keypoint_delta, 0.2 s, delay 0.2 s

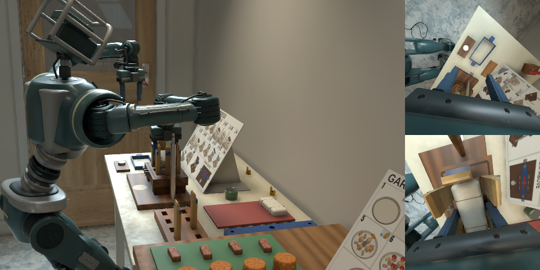R -123 523 1638, 0 100 2, 96 -1 28, 61. L -289 355 1908, 0 100 0, 79 0 61, 64. Base. Camera 658, 1 26 97, 100 -3 0

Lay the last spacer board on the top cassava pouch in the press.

R507456497500499500500499500 L524538502509499501492499497 B500500500
